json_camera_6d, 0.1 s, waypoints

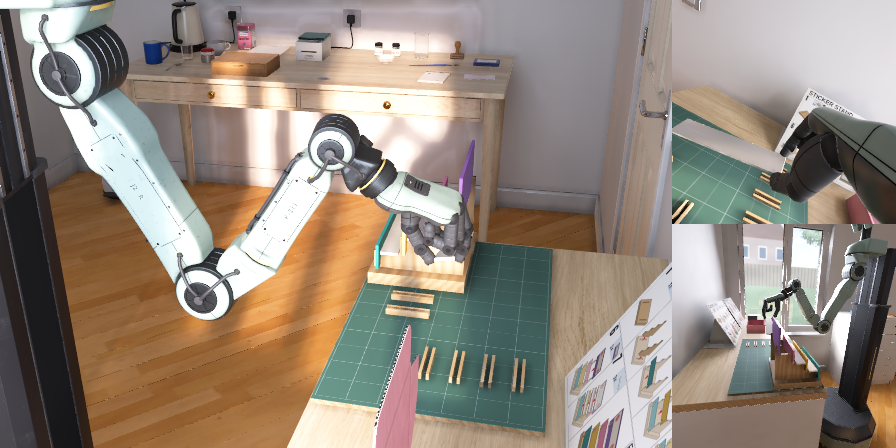R 173 48 1302, 24 82 51, 94 -7 -33, 16, tips 20 32 148, 20 80 150, 8 54 76, -13 52 68. Base. Camera 793, -2 -91 -42
{"arm": {"position": [0.173, 0.048, 1.302], "rotation": [0.232, -0.561, 0.794, 0.942, -0.073, -0.327], "gripper": 0.016, "thumb": [0.020, 0.032, 0.148], "index": [0.020, 0.080, 0.150], "middle": [0.008, 0.054, 0.076], "ring": [-0.013, 0.052, 0.068]}, "base": [0.000, 0.000, 0.000]}

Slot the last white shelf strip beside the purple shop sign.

{"arm": {"position": [0.152, 0.031, 1.303], "rotation": [0.223, -0.654, 0.723, 0.961, 0.022, -0.277], "gripper": 0.001, "thumb": [0.023, 0.058, 0.140], "index": [0.025, 0.052, 0.141], "middle": [0.008, 0.053, 0.076], "ring": [-0.013, 0.051, 0.068]}, "base": [0.000, 0.000, 0.000]}
